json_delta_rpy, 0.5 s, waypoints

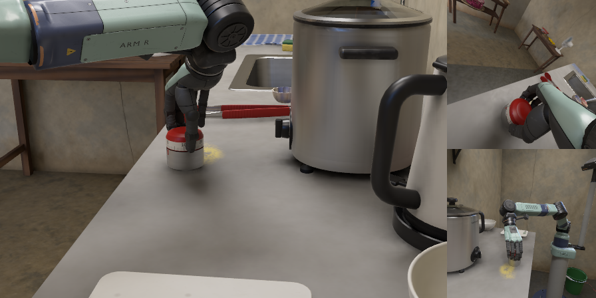R 365 639 959, 0 1 -100, -54 84 0, 53, tips 19 14 124, 21 83 125, 3 83 125, -12 74 122, -28 77 110. Camera 547 -247 1254, -12 94 -33, 99 13 -1

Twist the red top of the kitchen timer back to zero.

{"arm": {"position": {"x": 0.0, "y": -0.3, "z": 22.9}, "rotation": {"roll": -0.3, "pitch": 0.2, "yaw": 0.6}, "grip": 0.83, "thumb": {"thumb_x": -1.1, "thumb_y": -17.9, "thumb_z": -0.9}, "index": {"index_x": 0.2, "index_y": 15.2, "index_z": -0.5}, "middle": {"middle_x": 0.3, "middle_y": 15.4, "middle_z": 0.0}, "ring": {"ring_x": -0.2, "ring_y": 18.8, "ring_z": 0.1}, "little": {"little_x": 0.0, "little_y": 14.2, "little_z": -1.5}}}
